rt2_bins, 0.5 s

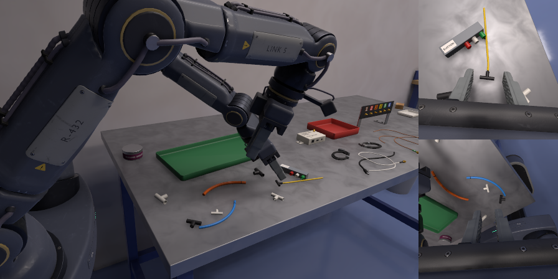R 520 -113 188, -29 21 -93, -45 -89 -6, 20. L 678 11 47, 56 -10 -82, -18 -98 0, 46. Camera 255 -583 427, 31 87 -38, 95 -32 3

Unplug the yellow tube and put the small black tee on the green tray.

0 128 128 128 128 128 128 208 133 128 108 128 127 122 148
